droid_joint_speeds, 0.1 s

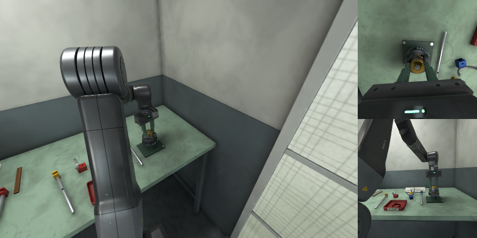R joints 21 35 78 0 68 147, 523 -244 965, 0 0 -100, -22 97 0, 37. Torso joints 409. Base. Camera -93 -48 1469, 70 -44 -56, -53 -85 0

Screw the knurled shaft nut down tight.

[-0.01, 0.00, 0.00, 0.00, 0.00, 0.02, 0.53, 0.000, 0.000, 0.000, 0.00]
